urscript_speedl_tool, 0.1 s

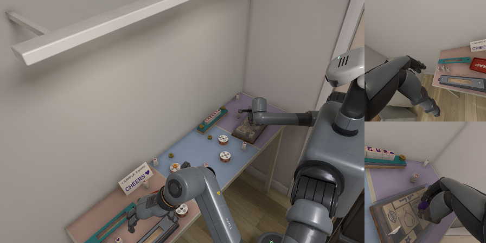R 313 1001 1122, 1 100 1, 14 -1 99, 21, tips 17 27 123, 25 65 125, 6 63 124, -14 43 56. L -139 715 393, 0 100 0, 100 0 -5, 96, tips 17 13 122, 29 -106 123, 6 -107 125, -18 -107 121. Base. Camera 1077, -5 66 75, 100 8 0

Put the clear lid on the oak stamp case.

speedl(in_tool([-0.001, -0.001, -0.008, 0.00, 0.00, 0.00]), a=5) # right
rq_move(164) # right
set_thumb([0.000, -0.048, 0.000]) # right
set_index([0.006, 0.052, 0.000]) # right
set_middle([0.000, 0.061, 0.000]) # right
set_ring([-0.002, -0.005, 0.032]) # right
speedl(in_tool([0.000, 0.000, 0.000, 0.00, 0.00, 0.00]), a=5) # left
rq_move(0) # left
set_thumb([0.000, 0.000, 0.000]) # left
set_index([0.000, 0.000, 0.000]) # left
set_middle([0.000, 0.000, 0.000]) # left
set_ring([0.000, 0.000, 0.000]) # left
set_base([0.000, 0.000, 0.00])
